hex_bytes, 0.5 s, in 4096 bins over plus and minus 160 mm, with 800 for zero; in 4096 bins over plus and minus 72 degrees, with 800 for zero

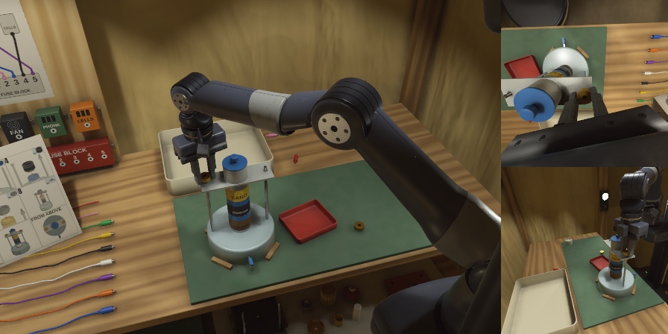R -142 698 813, 0 100 0, -87 0 -49, 25. Base. Camera 1761, -3 64 77, 100 5 0

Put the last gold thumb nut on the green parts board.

8017FE7E27FA7F8699D07800800800
